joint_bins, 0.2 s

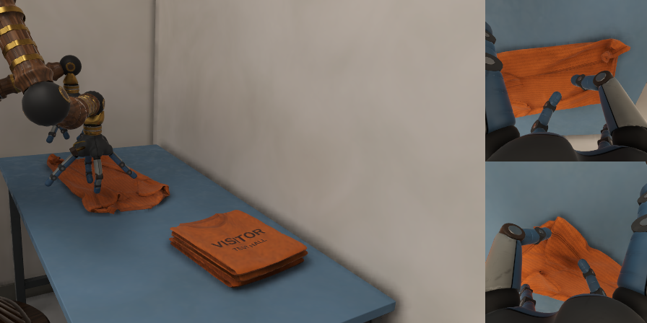R joints 84 43 -131 116 31 -85 -24, 406 -214 891, -1 0 -100, 23 97 0, 85, tips 0 -52 179, 146 0 157, 0 52 179, -143 0 160. L joints -85 -8 66 114 8 -110 -35, 489 137 968, 0 0 -100, -53 85 0, 35, tips 0 27 179, 146 0 158, 0 -28 179, -146 0 157. Torso joints 614. Base. Camera -290 -1683 1489, 66 69 -30, 74 -67 7

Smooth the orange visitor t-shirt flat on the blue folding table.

126 126 126 122 126 135 124 111 128 128 128 128 128 128 128 128 128 128 128 128 123 129 130 128 127 129 107 46 128 128 128 128 128 128 128 128 128 128 128 128 129 128 128 128
